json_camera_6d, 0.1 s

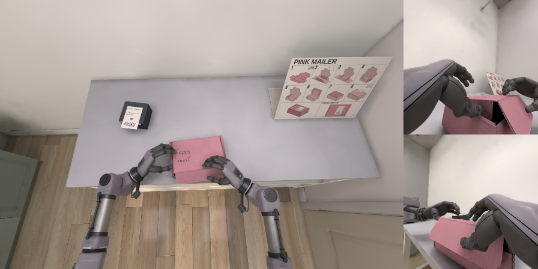R 26 149 712, -84 2 54, -24 -91 -34, 50, tips 14 14 124, 23 79 126, 5 79 125, -14 79 122, -35 80 109. L -121 100 722, 92 -7 40, -9 92 38, 55, tips 15 -10 124, 23 -79 125, 5 -80 126, -14 -80 122, -35 -81 110. Base. Camera 1604, 0 -36 -93
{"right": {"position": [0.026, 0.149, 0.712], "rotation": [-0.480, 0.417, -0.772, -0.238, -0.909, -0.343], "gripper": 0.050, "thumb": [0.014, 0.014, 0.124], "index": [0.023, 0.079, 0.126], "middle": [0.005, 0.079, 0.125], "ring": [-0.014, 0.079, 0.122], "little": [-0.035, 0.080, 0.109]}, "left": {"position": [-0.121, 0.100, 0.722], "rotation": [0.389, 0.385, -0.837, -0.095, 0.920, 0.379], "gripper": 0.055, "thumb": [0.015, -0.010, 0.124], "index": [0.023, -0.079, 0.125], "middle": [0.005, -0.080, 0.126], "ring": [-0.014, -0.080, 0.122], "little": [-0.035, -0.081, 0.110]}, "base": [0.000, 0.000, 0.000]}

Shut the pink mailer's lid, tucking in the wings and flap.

{"right": {"position": [0.025, 0.150, 0.713], "rotation": [-0.482, 0.411, -0.774, -0.234, -0.912, -0.338], "gripper": 0.051, "thumb": [0.014, 0.014, 0.124], "index": [0.023, 0.079, 0.126], "middle": [0.005, 0.080, 0.125], "ring": [-0.013, 0.080, 0.122], "little": [-0.034, 0.079, 0.110]}, "left": {"position": [-0.156, 0.092, 0.718], "rotation": [0.397, 0.426, -0.813, -0.135, 0.903, 0.408], "gripper": 0.035, "thumb": [0.015, -0.021, 0.124], "index": [0.022, -0.069, 0.125], "middle": [0.005, -0.069, 0.126], "ring": [-0.013, -0.069, 0.122], "little": [-0.033, -0.071, 0.110]}, "base": [0.000, 0.000, 0.000]}
